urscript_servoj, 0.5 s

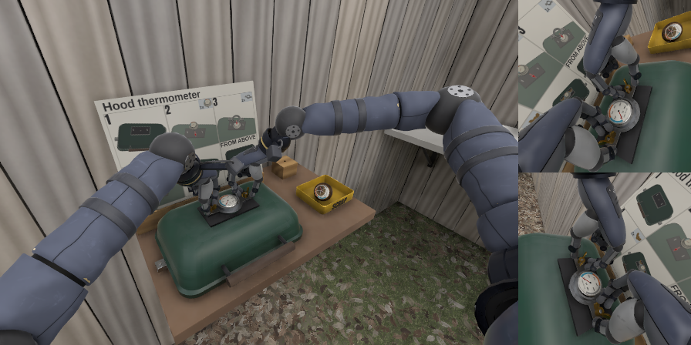R joints 118 49 -118 99 97 -45 15, 590 -190 99, 0 -1 -100, 83 56 0, 20, tips 15 29 124, 24 64 125, 6 64 126, -10 41 61, -22 39 56. L joints 86 10 -74 76 72 -68 17, 604 -87 98, 0 0 -100, -67 75 0, 21, tips 15 -28 125, 24 -64 125, 6 -65 125, -10 -40 62, -22 -41 54. Torso joints 620. Camera 181 141 486, 62 -58 -53, -67 -74 2
servoj([2.0541, 0.8495, -2.0641, 1.7311, 1.6938, -0.7818, 0.2693]) # right
rq_move(201) # right
set_thumb([0.015, 0.029, 0.124]) # right
set_index([0.024, 0.064, 0.125]) # right
set_middle([0.006, 0.064, 0.126]) # right
set_ring([-0.010, 0.041, 0.061]) # right
set_little([-0.022, 0.039, 0.056]) # right
servoj([1.5059, 0.1820, -1.2999, 1.3348, 1.2568, -1.1856, 0.3003]) # left
rq_move(199) # left
set_thumb([0.015, -0.028, 0.125]) # left
set_index([0.024, -0.064, 0.125]) # left
set_middle([0.006, -0.065, 0.125]) # left
set_ring([-0.010, -0.040, 0.062]) # left
set_little([-0.022, -0.041, 0.054]) # left
set_torso([0.620])

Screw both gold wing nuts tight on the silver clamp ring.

servoj([2.1188, 0.8940, -2.0633, 1.7773, 1.6848, -0.7747, 0.3015]) # right
rq_move(199) # right
set_index([0.024, 0.065, 0.126]) # right
set_middle([0.006, 0.065, 0.126]) # right
set_ring([-0.010, 0.041, 0.065]) # right
set_little([-0.021, 0.039, 0.059]) # right
servoj([1.5390, 0.2282, -1.2826, 1.4011, 1.2635, -1.1688, 0.3396]) # left
rq_move(197) # left
set_thumb([0.015, -0.029, 0.125]) # left
set_index([0.024, -0.065, 0.126]) # left
set_middle([0.007, -0.065, 0.125]) # left
set_ring([-0.010, -0.040, 0.066]) # left
set_little([-0.021, -0.040, 0.059]) # left
